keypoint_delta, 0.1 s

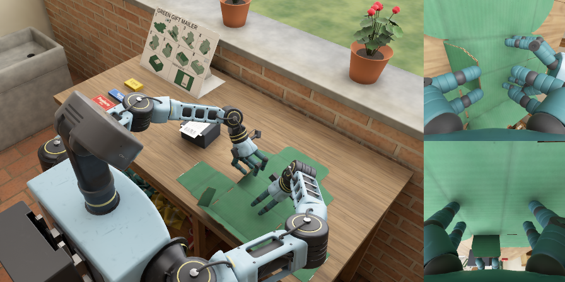R 187 1022 791, -30 90 30, -71 0 -70, 99, tips 18 -58 130, 19 57 130, -19 56 132, -19 -55 131. L 142 975 862, 38 84 -38, 59 -54 -60, 36, tips 19 28 112, 19 -24 110, -19 -23 110, -19 28 112. Base. Camera 1045, 0 69 72, 100 0 0

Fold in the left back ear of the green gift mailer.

R501516499491500497499497502t501502501i500498501m500500500r500500500 L518527485504496495496504502t500499500i500493504m500492504r500500500 B500500500
